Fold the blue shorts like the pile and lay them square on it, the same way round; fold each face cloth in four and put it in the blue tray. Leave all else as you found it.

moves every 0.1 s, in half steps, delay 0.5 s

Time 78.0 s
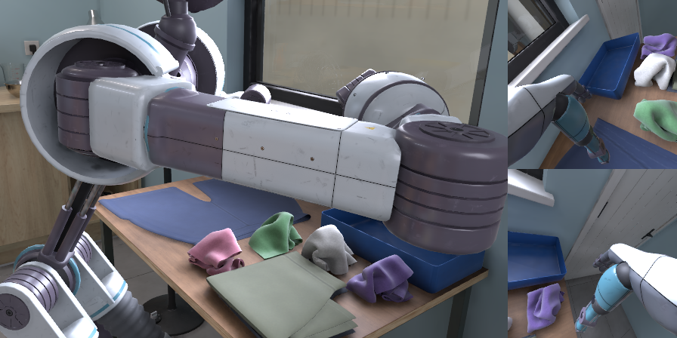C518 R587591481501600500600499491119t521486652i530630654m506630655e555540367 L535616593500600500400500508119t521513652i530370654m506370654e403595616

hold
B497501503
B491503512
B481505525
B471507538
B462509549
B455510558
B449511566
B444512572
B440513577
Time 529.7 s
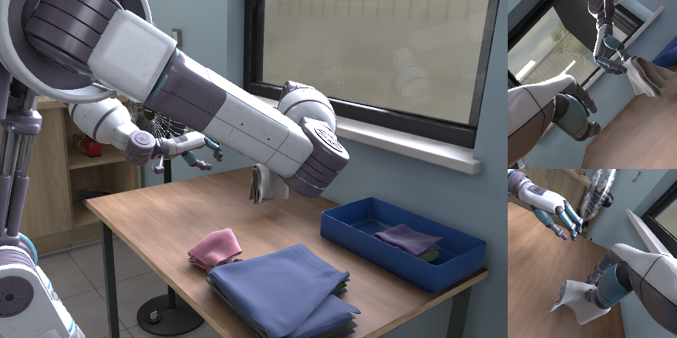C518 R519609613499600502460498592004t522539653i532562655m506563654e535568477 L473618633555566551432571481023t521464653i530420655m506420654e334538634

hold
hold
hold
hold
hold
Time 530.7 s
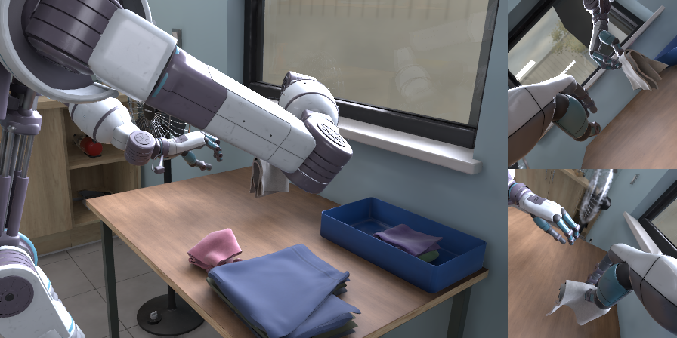C518 R519603613499600502460498592004t522539653i532562655m506563654e536566478 L473618633555566551432571481023t521464653i530420655m506420654e334538634

hold
hold
hold
hold
hold
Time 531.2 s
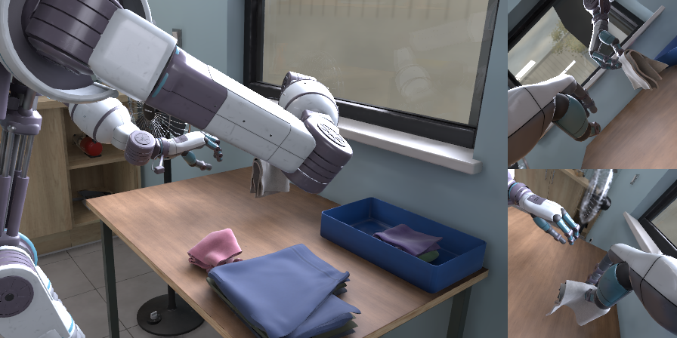C518 R519603613499600502460498592004t522539653i532562655m506563654e536566478 L473618633555566551432571481023t521464653i530420655m506420654e334538634

hold
hold
hold
hold
hold
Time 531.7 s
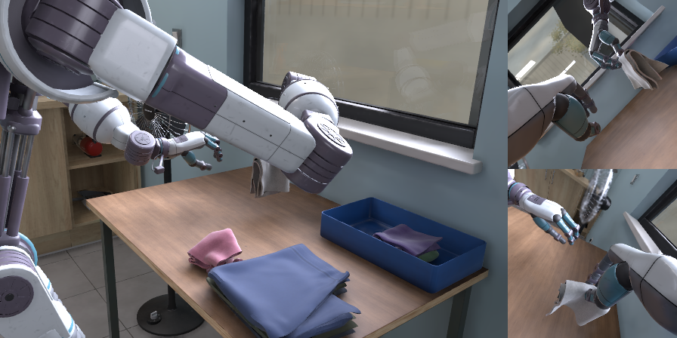C518 R519603613499600502460498592004t522539653i532562655m506563654e536566478 L473618633555566551432571481023t521464653i530420655m506420654e334538634

hold
R502500492500506500500
R506500483499510498500
R509500474497516499500
R510500469498520501500
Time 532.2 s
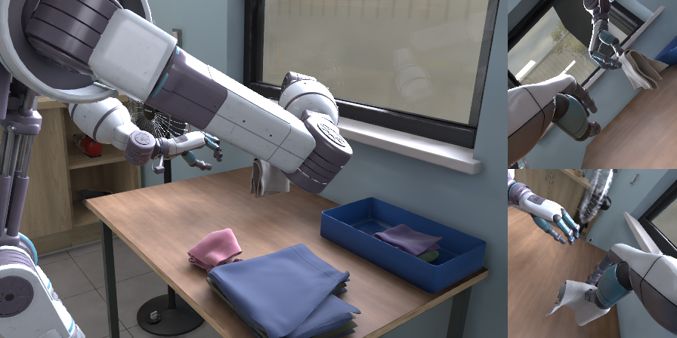C518 R519603613499600502460498592004t522539653i532562655m506563654e536566478 L473618633555566551432571481023t521464653i530420655m506420654e334538634

R514502464498524501500m500490495
R516500459497524499500
R517498458496526498500
R517500458497526499500
R517502458497526499500e509502456
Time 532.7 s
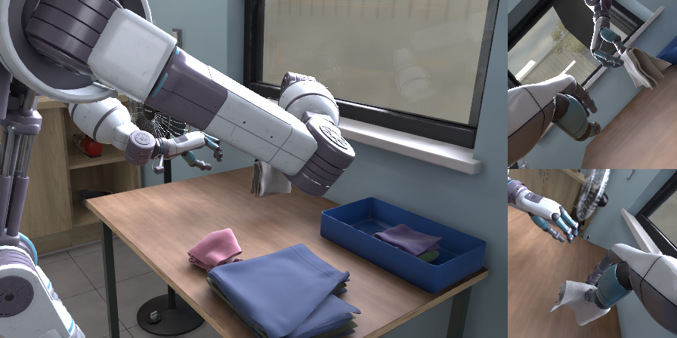C518 R520603610500600501466499594004t522539653i532562655m506563654e537567474 L473618633555566551432571481023t521464653i530420655m506420654e334538634

R517502458496526500500
R519500457496526500500
R521502456497528499500
R522500458496528498500
R522502458495526498500
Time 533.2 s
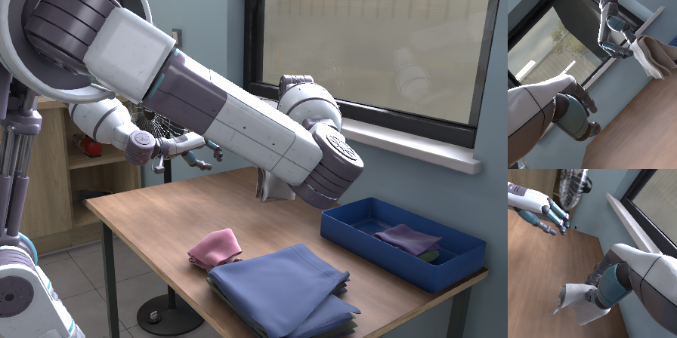C518 R525604599500600499489501599004t520539653i532562655m505563654e539569462 L473618633555566551432571481023t521464653i530420655m506420654e334538634

R522502458496526500500
R523504455497526499500
R523502455497526499500m502489495
R525502456496526500500 L500500500
R525504456497526502500t506532489
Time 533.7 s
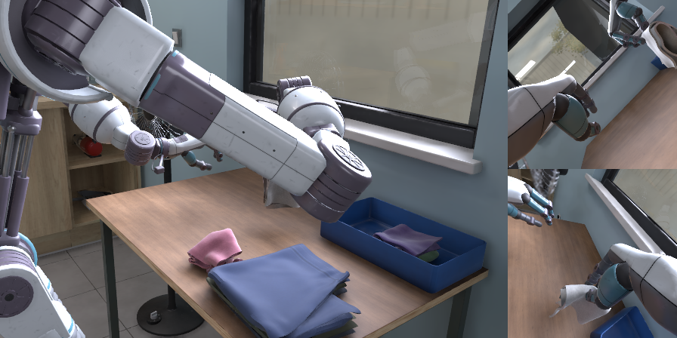C518 R530604588499600497514503599003t519539653i532562655m504563654e540570451 L473618633555566551432571481023t521464653i530420655m506420654e334538634

R524508454497526502500e500498463
R526506453496528500500e501496465
R528506452496526500500e499498466
R529510454497526502500e497502467
R529510454497526502500e497500467
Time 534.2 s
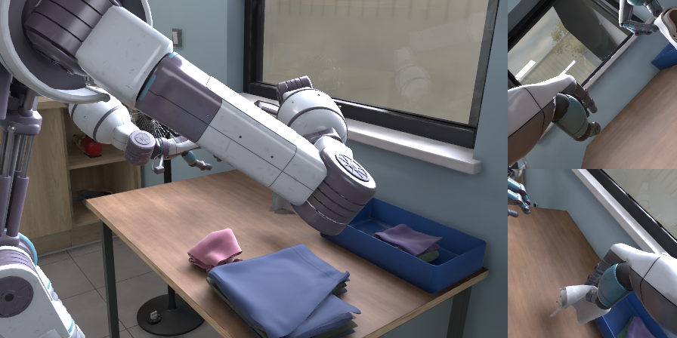C518 R536604576498600495537506593003t519539653i532561655m505563655e540571442 L473618633555566551432571481023t521464653i530420655m506420654e334538634

R530508455496526500500
R530510455496526500500
R533514456495526503500
R535514460496524505500
R537514468496518505500
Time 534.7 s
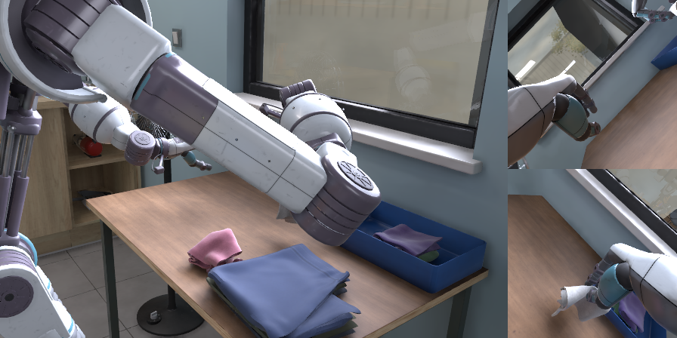C518 R543607563494600493558509581003t518539653i532561654m505563655e539571432 L473618633555567551432571481023t521464653i530420655m506420654e334538634

R537516472493514504500
R530514480495510503500
R524510489497508502500
R512506493
hold
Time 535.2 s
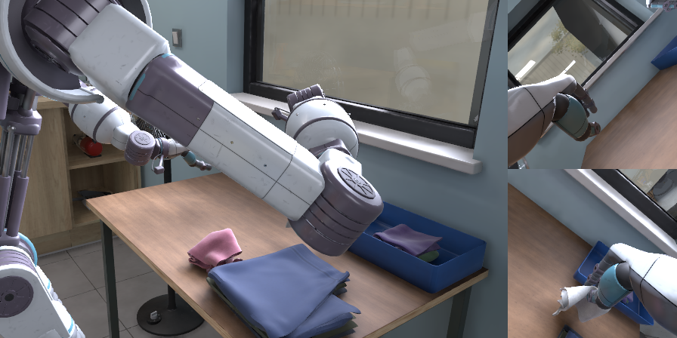C518 R551609552490599492575513565003t517539653i532560654m505564655e538572424 L473618633555566551432571481023t521464653i530420655m506420654e334538634

R500500500
hold
hold
hold
hold
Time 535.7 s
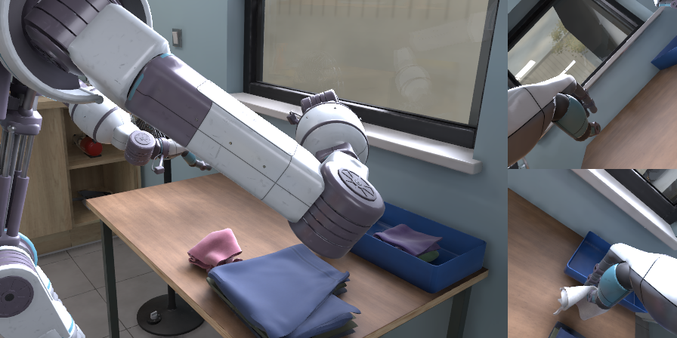C518 R558612547486599490580517558003t516539653i532560654m505564655e538571422 L473618633555567551432571481023t521464653i530420655m506420654e334538634

hold
hold
hold
hold
hold
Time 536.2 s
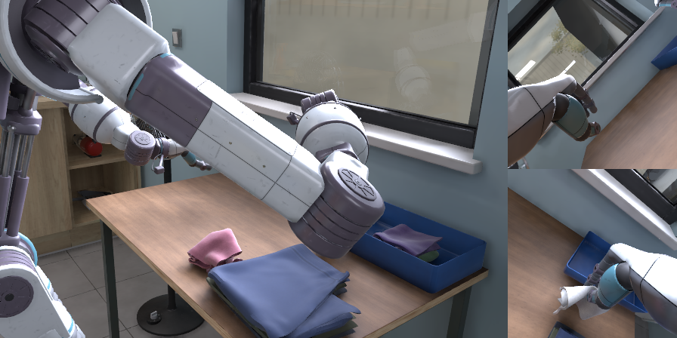C518 R558613547487599490580517558003t516539653i532560654m505564655e538571422 L473618633555566551432571481023t521464653i530420655m506420654e334538634

hold
hold
hold
hold
hold
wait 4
